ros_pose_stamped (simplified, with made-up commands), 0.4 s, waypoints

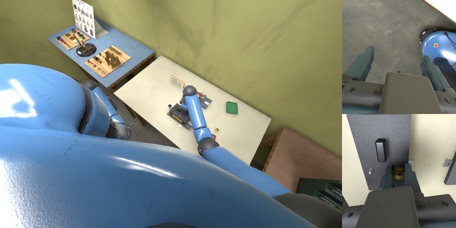R 493 73 99, 0 0 -100, 99 -13 0, 24. L 300 596 123, 0 0 -100, 0 -100 0, 94. Base. Camera 87 23 855, 40 16 -90, 38 -93 0
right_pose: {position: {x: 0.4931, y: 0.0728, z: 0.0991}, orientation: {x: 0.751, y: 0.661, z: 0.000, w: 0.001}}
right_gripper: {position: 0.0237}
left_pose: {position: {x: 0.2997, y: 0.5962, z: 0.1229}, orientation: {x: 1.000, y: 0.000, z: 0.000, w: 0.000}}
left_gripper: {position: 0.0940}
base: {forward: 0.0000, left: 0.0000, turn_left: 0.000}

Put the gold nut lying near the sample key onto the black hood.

right_pose: {position: {x: 0.4933, y: 0.0729, z: 0.0977}, orientation: {x: 0.957, y: 0.289, z: 0.000, w: 0.001}}
right_gripper: {position: 0.0004}
left_pose: {position: {x: 0.3000, y: 0.5964, z: 0.1228}, orientation: {x: 1.000, y: 0.000, z: 0.000, w: 0.000}}
base: {forward: 0.0001, left: 0.0001, turn_left: 0.000}
